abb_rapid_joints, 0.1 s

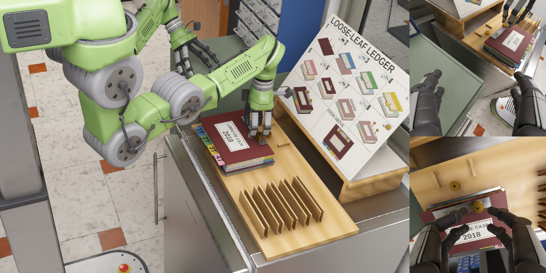R joints -22 5 80 13 41 -120 167, 539 -15 105, -1 0 -100, -24 -97 0, 35, tips 19 -25 147, 18 26 147, -18 26 147, -18 -25 146. L joints 39 -4 39 76 109 -146 78, 489 300 120, 35 -64 -69, -81 -58 12, 126, tips 18 74 147, 18 -74 147, -18 -74 147, -18 74 147. Torso joints 767. Base. Camera -52 -977 1015, 31 69 -65, 93 -37 5
T_ROB_R: MoveAbsJ [-21.6,4.7,79.6,13.0,41.2,-120.3,166.9], vmax, fine, tool0;
T_ROB_R: g_MoveTo 34.9;
T_ROB_R: Set_thumb [18.7,-25.4,146.6];
T_ROB_R: Set_index [18.4,25.6,146.8];
T_ROB_R: Set_middle [-18.4,25.5,146.7];
T_ROB_R: Set_ring [-18.4,-25.2,146.2];
T_ROB_L: MoveAbsJ [39.2,-3.6,38.5,76.4,108.9,-146.4,77.6], vmax, fine, tool0;
T_ROB_L: g_MoveTo 126.1;
T_ROB_L: Set_thumb [18.4,74.0,146.6];
T_ROB_L: Set_index [18.4,-74.1,146.5];
T_ROB_L: Set_middle [-18.4,-74.1,146.5];
T_ROB_L: Set_ring [-18.4,74.1,146.5];
Set_torso [767.3];
Set_base [0.0,0.0,0.0];

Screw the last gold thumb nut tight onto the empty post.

T_ROB_R: MoveAbsJ [-21.6,5.1,78.8,13.3,41.3,-120.4,163.9], vmax, fine, tool0;
T_ROB_R: Set_thumb [18.8,-25.1,146.5];
T_ROB_R: Set_index [18.4,26.2,146.5];
T_ROB_R: Set_middle [-18.4,25.9,147.0];
T_ROB_R: Set_ring [-18.4,-25.3,146.2];
T_ROB_L: MoveAbsJ [39.2,-3.6,38.4,76.4,108.9,-146.3,77.5], vmax, fine, tool0;
Set_base [-0.1,0.0,0.0];
